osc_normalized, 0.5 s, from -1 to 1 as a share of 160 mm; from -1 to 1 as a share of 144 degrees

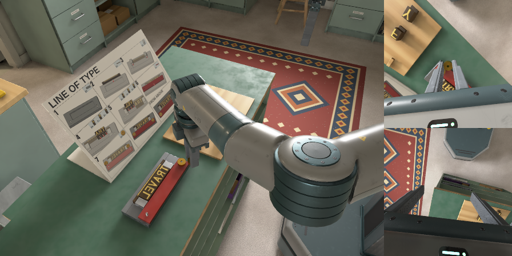R 425 -174 1095, 0 0 -100, 0 100 0, 128. L 649 337 921, 0 0 -100, -69 72 0, 23. Camera 450 789 1604, 27 -62 -74, -93 -37 -3

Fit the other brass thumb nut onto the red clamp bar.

[0.000, 0.002, 0.000, 0.000, 0.000, 0.000, -1.00, 0.193, 0.630, 0.002, 0.000, 0.000, 0.391, 0.99]
